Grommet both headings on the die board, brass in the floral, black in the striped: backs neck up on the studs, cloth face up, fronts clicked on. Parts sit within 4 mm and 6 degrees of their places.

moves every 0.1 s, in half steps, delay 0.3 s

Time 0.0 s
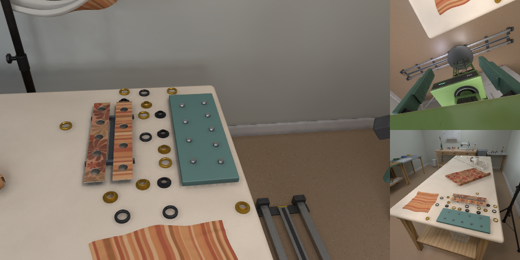C538 R583604337500600500499500600104e656451337

hold
B500499496
B500497485
B500495470
B500492455
B500490444
B501489436
B502488431
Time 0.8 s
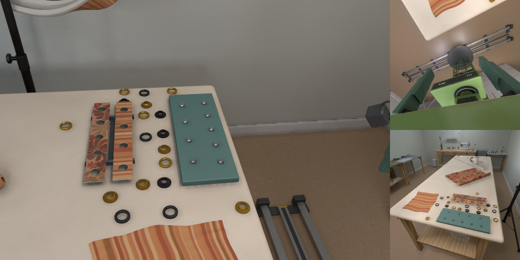C538 R583604345500600500505500600104e656451339

B502488430
B503489432
B503490437
B503492445
B503494456
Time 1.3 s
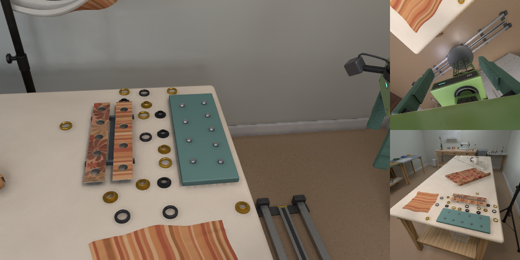C538 R586604376500600500531500595104e656451351

B501496470
B501498485
hold
hold
hold
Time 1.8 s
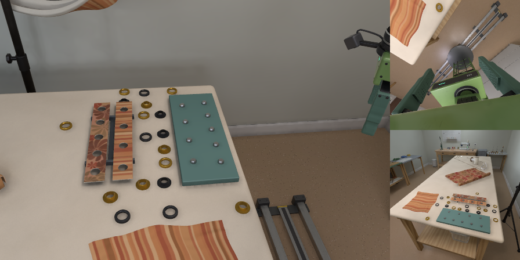C538 R592604395500600500546500589104e656451360

hold
hold
hold
hold
R500504500
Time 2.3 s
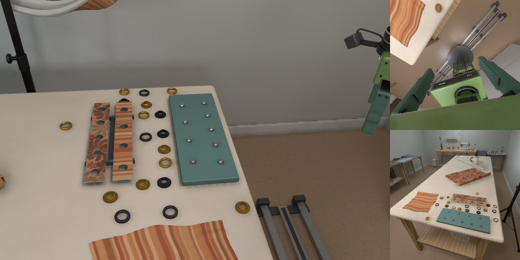C538 R592604395500600500546500589104e656451361

R500514500e500514500
R500526500e503528500
R500536500e501538498
R500546500e495540503
R500550500e491542505
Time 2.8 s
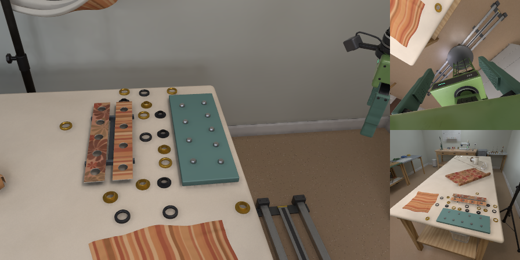C538 R592606395501600500546500589104e656452361

R500544500e496540502
R500540500e500540500
R500540500e501540498
R499540502e501540498
R500538500e501540498
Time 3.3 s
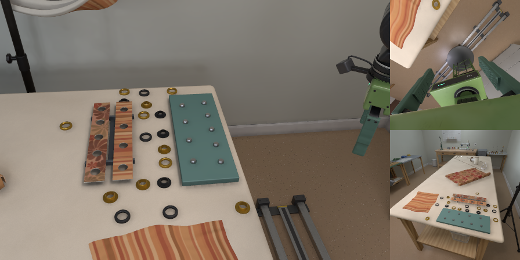C538 R592618395500600500546500589104e655463362

R500538500e501540498
R500540500e500540500
R500542500e500540500
R500540500e500540500
R500538500e501540498
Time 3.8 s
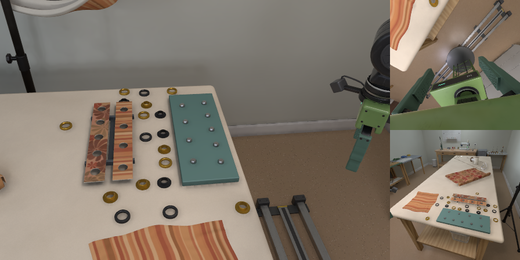C538 R592630395500600500546500589104e655474362

R500536500e505540497
R500526500e514540493
R500512500e511524493
hold
hold
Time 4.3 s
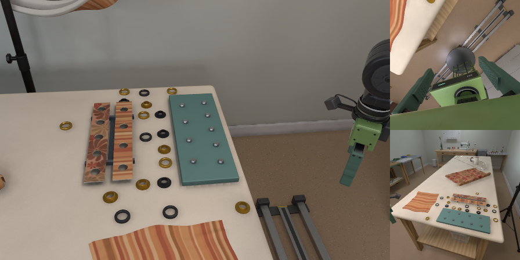C538 R592640395501600500546500589104e655486361

hold
hold
R480504502500506500460
R458506507500512500460
R430510512500516500460
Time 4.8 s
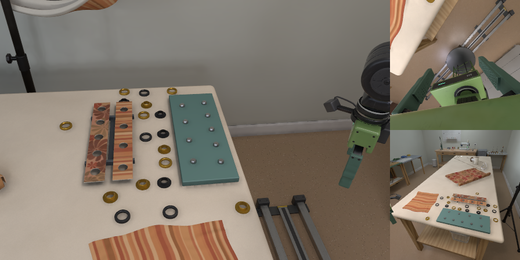C538 R592641395500600500546500589104e657488361

R411512517500518500460
R397514518500518500461
R395514517500518500500
R395514517500518503500
R392516517500520503500
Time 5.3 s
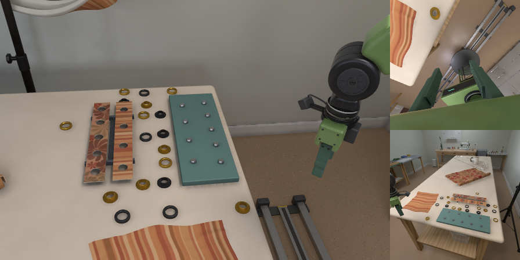C538 R575643398501600500558500582056e643490366

R394516518500520500500
R394516518500518500500
R394518518500518503500
R397518518500518503500
R395520517502518501500
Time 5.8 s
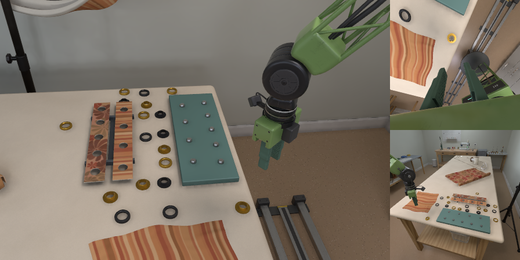C538 R545647403501600500572499570038e618496375

R394522518502520501500
R397522518499520502500
R397522518499518502500
R397524518502518501500
R395528517502518501500
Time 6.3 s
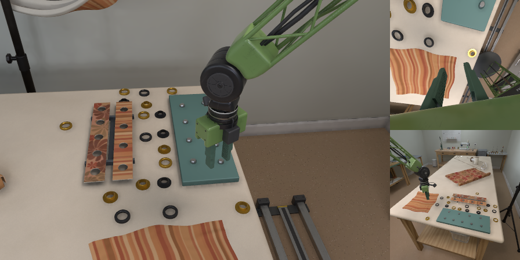C538 R516653408501600500583499555038e594506381

R398530517500518503500
R398532519500520503500
R399532518502520501500
R399534518500518500500
R401538516499518502500
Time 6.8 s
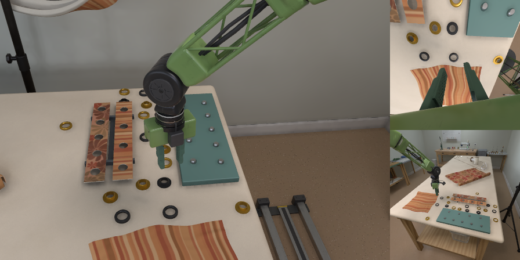C538 R487660413500600500592500540038e572519386

R402542518500518503500
R405546515502518501500
R412546515502518501500
R433538512500514503500
R457526508500510503500
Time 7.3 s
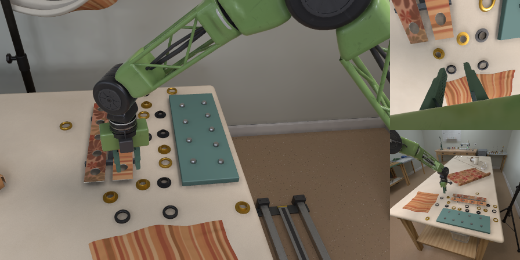C538 R460670418500600500597500522038e551537391

R481516505
R493514502
hold
R500504500
hold
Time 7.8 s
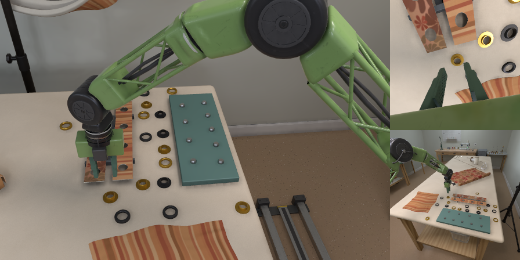C538 R446679420500600500599500513038e538550393

hold
hold
R505504491
R508510484
R507528485
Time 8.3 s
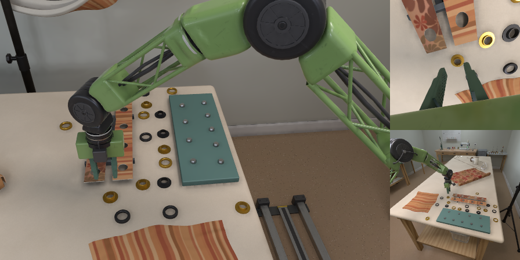C538 R446680420500600500599500513038e538551393

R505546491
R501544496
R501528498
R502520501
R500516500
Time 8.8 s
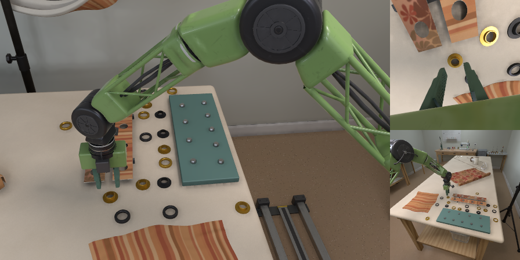C538 R448687417500600500599500513038e536552392

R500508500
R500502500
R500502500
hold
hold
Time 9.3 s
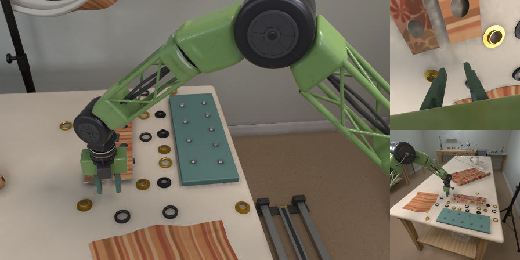C538 R448691417500600500599500513038e534555393

hold
R497488497
R491474495
R470470486
R448476478
R436494470
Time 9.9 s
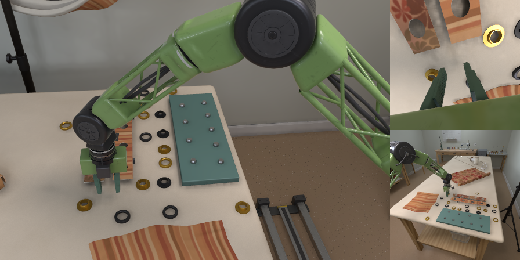C538 R447689417500600500599500513038e535554393

R439506473
R457520480
R478524489500500500500
R493518496
R497514500
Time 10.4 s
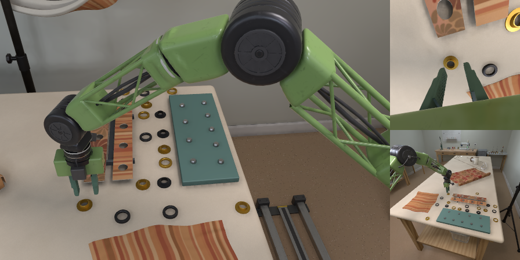C538 R433687411500600500599500513038e529560389

R500508500
R502504501
hold
hold
hold
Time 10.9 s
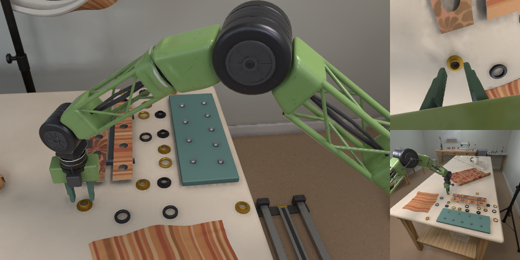C538 R431691410500600500599500513038e526564388

R500508500
R500518500
R500522500
R500520500
R500516500
R500514500
